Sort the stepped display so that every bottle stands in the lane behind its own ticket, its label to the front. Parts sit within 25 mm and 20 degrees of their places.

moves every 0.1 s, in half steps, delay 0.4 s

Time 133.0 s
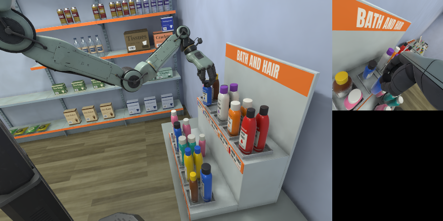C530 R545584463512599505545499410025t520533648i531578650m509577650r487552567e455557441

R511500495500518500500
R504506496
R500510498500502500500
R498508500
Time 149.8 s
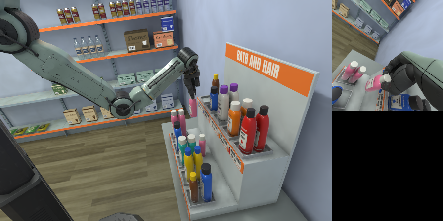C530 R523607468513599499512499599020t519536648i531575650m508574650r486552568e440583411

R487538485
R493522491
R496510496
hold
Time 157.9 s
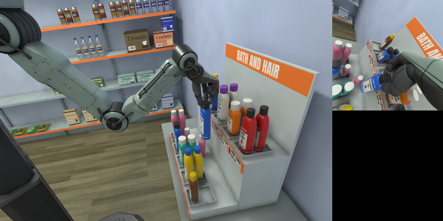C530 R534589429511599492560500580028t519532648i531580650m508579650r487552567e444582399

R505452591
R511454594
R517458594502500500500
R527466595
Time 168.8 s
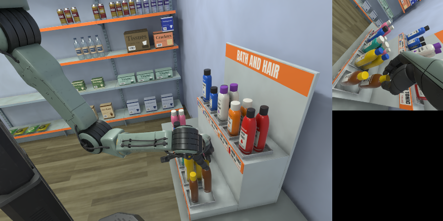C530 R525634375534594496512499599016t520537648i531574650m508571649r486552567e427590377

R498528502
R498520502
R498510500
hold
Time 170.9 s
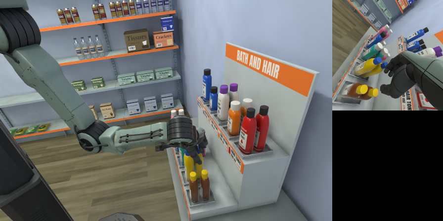C530 R518627387528596497517499599045t519524648i531588650m508587650r486551574e422593384

R473500606501508506500r500500501
R475504606503508506500
R476506604503508506500
R476508604503506506500
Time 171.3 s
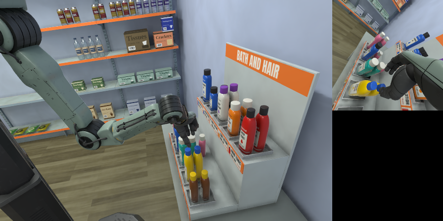C530 R511623410523597496522499597055t519519648i530593650m508593650r487548579e415596391

R476510602501506506500
R479514590501506506500
R483516575504506504500
R489518545
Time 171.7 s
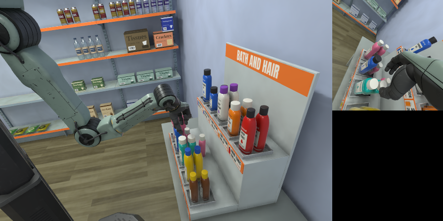C530 R505624433517598495529500596056t519518648i530593650m508593650r487548580e411597397

R494518518
R498510504
R500504500
R500500500500500500500
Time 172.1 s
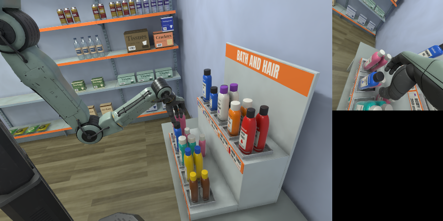C530 R500627452513599495533501594056t519518648i530593650m508593650r487548580e409597401

R500500500
R500502500t500502500i500498500m500499500
R502512498t500505500i500495500m500495500
R502524498t500509500i500492500m500492500
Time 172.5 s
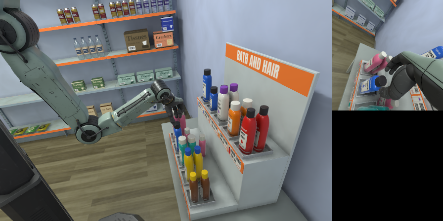C530 R500629453513599496533500594056t519518648i530593650m508593650r487548580e409597401

R500530500t500511500i500490500m500490500
R500528500t500510500i500489500m500489500
R500520500t500509500i500490500m500489500
R500512500t500501501i500499500m500495500
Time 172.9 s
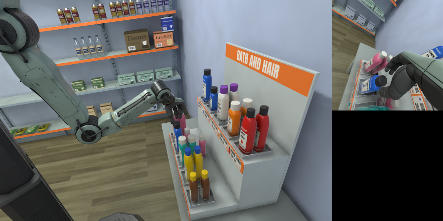C530 R500631453513599495533500594050t520521648i530590650m508590650r487548580e408598401

Rt501505499i499496499m500499499
Rt502520494i499490496m499493496r500500497
Rt504533489i498483495m499487494r500500496
Rt504535487i498481494m499485494
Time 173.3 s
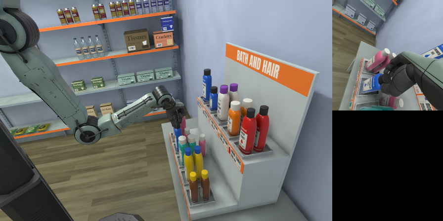C530 R500636453513599496533500594031t519530649i531580651m508579650r487548580e407598400

Rt504536487i497480494m500484494r500500496
R498502500
R498500500r500500497
R500492500r500501497
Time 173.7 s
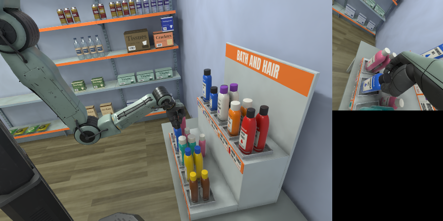C530 R500637453513599496533500594028t519532648i531580650m508578649r487548577e407598400

R500480502t505534487r500501497
R500456502t505533488i497481494r500501497
R496436502
R495414506500502502500t504531489m499485494r499501498
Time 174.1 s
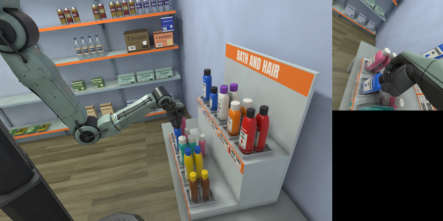C530 R500636453513599495533500594028t519532648i531580650m508578649r487548573e407598400

R499398508500502504500i497482495m499486495
R507392513500502504500t503530490r500501498
R515394516r500502499
R526396519500504502500
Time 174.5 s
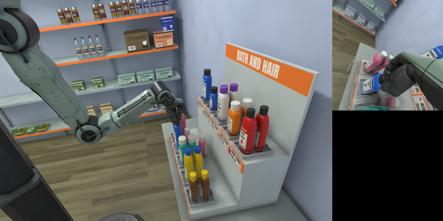C530 R499626453513599495533500594028t520532648i531580650m508578649r487550569e410597402

R534396519502504500500t503528491i498483495m500487495
R542400520502504500500
R550404519t503527491m500488495
R554408519500504498500
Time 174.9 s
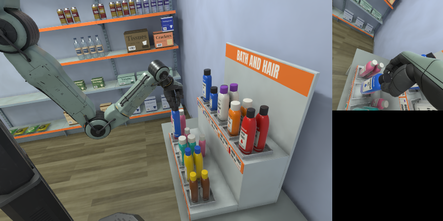C530 R501603456511599495535501594028t520532648i531580650m508578650r486552567e423592407

R556410520502504496500
R558410520
R559410518502502498500
R559410518502504498500
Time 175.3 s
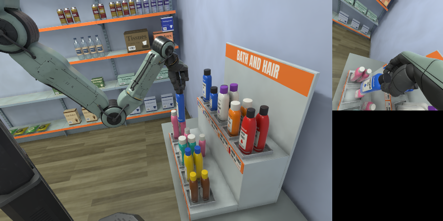C530 R511582461511599496537500593028t520532648i531580650m508578650r486552568e441582413

R559410516502504498500
R559410514
R561412510500502498500
R564424504496502498500
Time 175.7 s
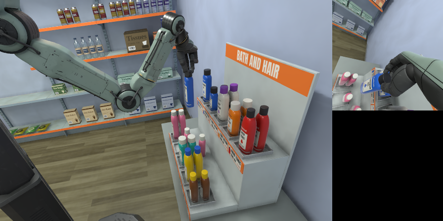C530 R524563465512599497539498592028t520532648i531580650m508578650r486552568e457567419

R568440503
R580464508497500494500
R587484515497500492500
R578502526
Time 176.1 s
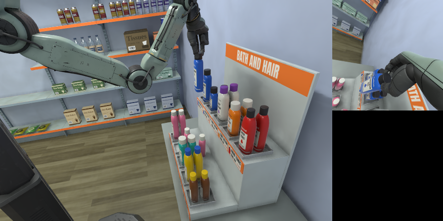C530 R538544468512599496541498591028t520532648i531580650m508578650r486552568e470548422

R563516538501498494500
R541536548502496496500
R523554555504498498500
R509562551504498498500
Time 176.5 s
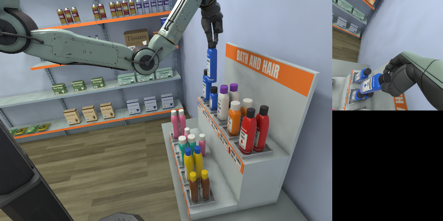C530 R556537471514599493541500591028t520532648i531580650m508578650r486552568e477533424

R500558540502498500500
R496544524502498500500
R495528514
R496512504
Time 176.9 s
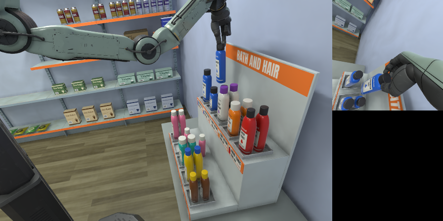C530 R564547482514599495539499592028t520532648i531580650m508578650r486552568e477530428

hold
R498498500
hold
hold
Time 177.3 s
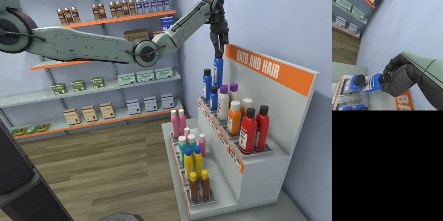C530 R563555487514599496538499592028t520532648i531580650m508578650r486552568e475533430

R496504504
R493514507
R491532511500498500500
R488548515
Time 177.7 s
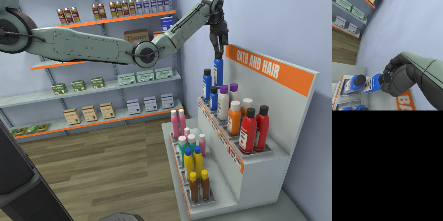C530 R563555487514599496538498592028t520532648i531580650m508578650r486552568e475533430

R488558515
R491560509
R494550503
R496538500
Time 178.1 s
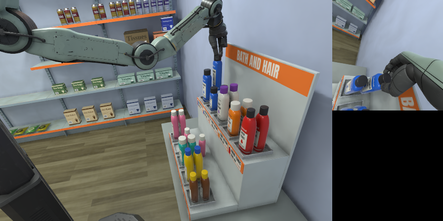C530 R562561488514599496538498593028t520532648i531580650m508578650r486552568e473537430

R498526500
R500518500
R498508500498498500500
hold
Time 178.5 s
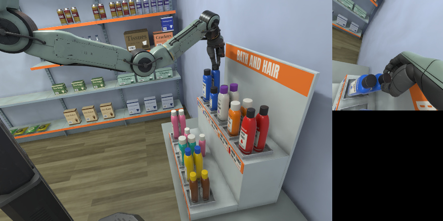C530 R561573490514599496538498593028t520532648i531580650m508578650r486552568e470543430

hold
Rt503529491i497482495
R500506500t503523493i498486496m499490497
Rt501509498i499495499m500496499
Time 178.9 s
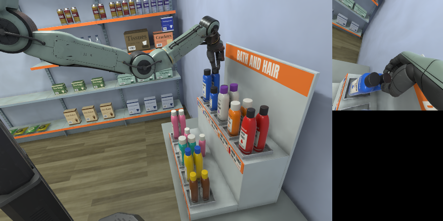C530 R560576490515599496537499593028t520532648i531580650m508578649r486552568e470544430

R500504500t500499500i500501500m501500500
Rm500501500
R500502500i500501500m500501500
R500492500t500500499i500501500m500501500
R498478500t500498500i500503500m500503500
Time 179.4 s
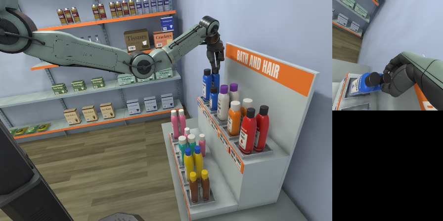C530 R560576490515599496537499593030t520530648i531580650m508578650r486552568e470543430

R491462489500498498500t500495500i500507500m500507500r500499503
R481452472500494498500t500492500i500509499m500512499r500498506
R469460447500488496500m500509500r500499506
R459474426501484494500t500496500r500499506
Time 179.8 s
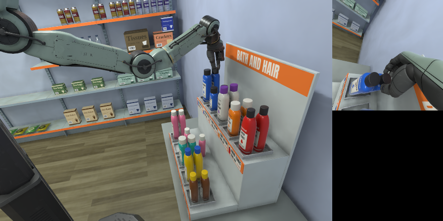C530 R560575490514599495537499593034t520528648i531582650m508581650r486552568e470543430

R452502415499480494500i499501500r500499505
R448524416499478494500r500498505
R447548426498478496500
R450568439496480496500
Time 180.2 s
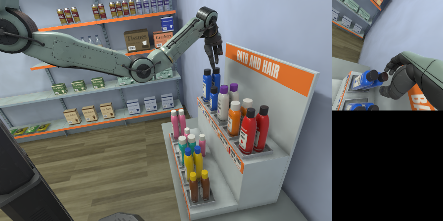C530 R554566480519598497529497596051t519521648i531591650m508592650r486551574e468550424

R455582449497480494500
R458590456499480494500
R466594456498482496500
R472594457496484496500
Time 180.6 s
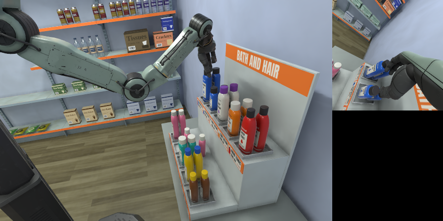C530 R544575463525597500514497599052t519520648i530591650m508592650r486549579e460565414

R476594459497484494500
R480596460499484494500
R486596460498484496500
R488596463498486496500
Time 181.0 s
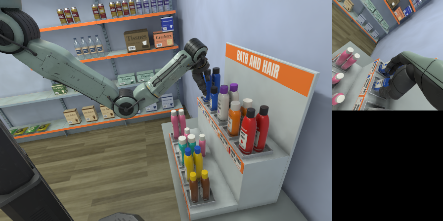C530 R536595454530595502500498600052t519520648i530591650m508592650r486549579e449577407

R489598465499488494500
R491598467499488494500
R493594471500488496500
R496586478500492496500
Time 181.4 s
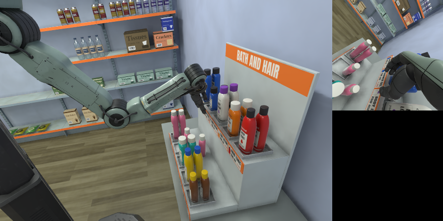C530 R533616445533594505487499599052t519520648i530591650m508592650r486549579e441584401

R497568488500496498500
R498542496
R500520498
hold
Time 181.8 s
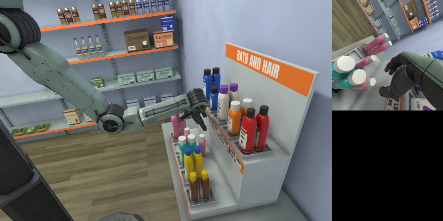C530 R532637439536593508479500598052t519520648i530591650m508592650r486549579e437586398

hold
R502510500t500501500m500499500
R502524500t500504500i500496500m500496500
R502530500t500508500i500493500m500492500
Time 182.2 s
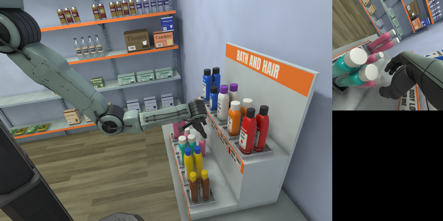C530 R532644438536593508479499598052t519520648i530591650m508592650r486549579e437587398

R500526500t500510500i500490500m500490500
R500518500498500498500t500510500i500489500m500489500
R498510500t500509500i500489500m500489500
R498506500t500509500i500490500m500495500
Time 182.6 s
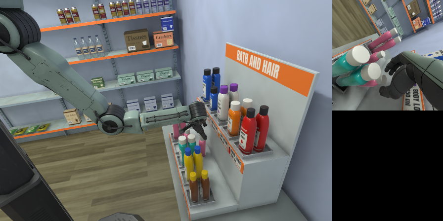C530 R532648438536593508479500598044t520524648i530588650m508588650r486549579e437586398

Rt500499500i500502500m500495500
Rt501505499i499497499m500497499
Rt503519494i498490497m499490496r500500498
Rt504532489i498483495m499486493r500500496
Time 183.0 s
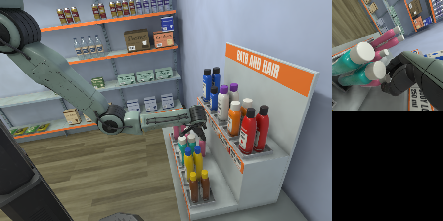C530 R532650438537593508479500598023t519534649i531577650m508576650r486549579e437586398

Rt503525492i499487496m499489495
R500498500t503525492i498485496m500488495r500500497
R500490500r500500497
R500478500r500500497
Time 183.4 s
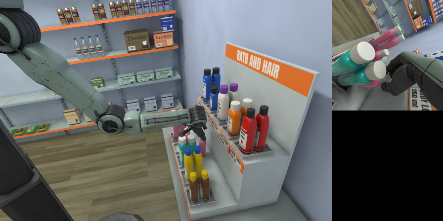C530 R532651438537593508479500598021t519535648i530576650m508574649r486549577e437586398

R498458502500498500500i498486495r500501497
R495436506502496500500r500501497
R489416513502494500500t504529490i498485494m499487494r500501497
R482406520500490500500t505532488i497483494m498485494r500501497
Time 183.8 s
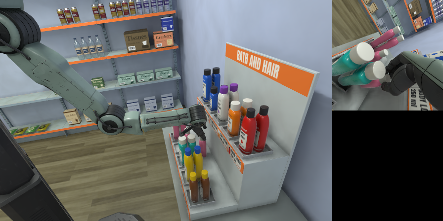C530 R532649438537593508479501598020t519535648i531575650m509573649r486549573e437587398

R476402524500488500500t505536486i497481493m498484492
R469404525502486502500r500501498
R460416518502484502500r500501499
R451432509500484502500t506535486m500485493r500501499
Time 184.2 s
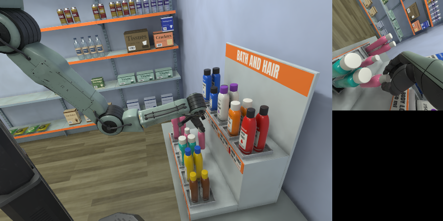C530 R530632441537592510474500597020t519535648i531575650m508573649r486550569e436587399

R438458502500482504500t505534487
R426484499499482506500
R426510501497482506500t505532488i497482494m499486494
R433530505497482506500i497483494
